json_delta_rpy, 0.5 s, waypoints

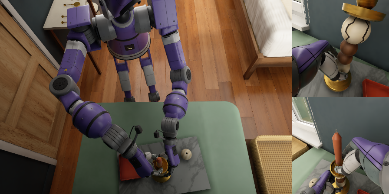R 692 18 1038, -4 56 -83, 100 7 -1, 12, tips 15 28 124, 15 66 125, 7 44 64, -10 42 57. L 691 25 862, 34 -63 -70, -88 -47 0, 29, tips 15 -17 124, 16 -77 125, 7 -45 63, -10 -43 56. Base. Camera 813 16 1828, -48 1 -88, 19 98 -9

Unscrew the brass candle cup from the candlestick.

{"right": {"position": {"x": 0.6, "y": -0.4, "z": -0.3}, "rotation": {"roll": 0.5, "pitch": -0.1, "yaw": -4.9}, "grip": 0.16, "thumb": {"thumb_x": 0.2, "thumb_y": -2.7, "thumb_z": 0.2}, "index": {"index_x": -0.1, "index_y": 3.3, "index_z": 0.4}, "middle": {"middle_x": 0.0, "middle_y": -0.2, "middle_z": 0.0}, "ring": {"ring_x": 0.0, "ring_y": -0.8, "ring_z": 0.9}}, "left": {"position": {"x": -0.6, "y": -0.2, "z": -5.9}, "rotation": {"roll": 0.4, "pitch": 0.3, "yaw": 0.2}, "grip": 0.14, "thumb": {"thumb_x": -1.6, "thumb_y": -26.9, "thumb_z": -5.8}, "index": {"index_x": 1.8, "index_y": 25.5, "index_z": -5.7}, "middle": {"middle_x": 0.0, "middle_y": -0.1, "middle_z": 0.0}, "ring": {"ring_x": 0.0, "ring_y": -0.1, "ring_z": 0.0}}, "base": {"forward": -0.3, "left": 0.1, "turn_left": 0.0}}
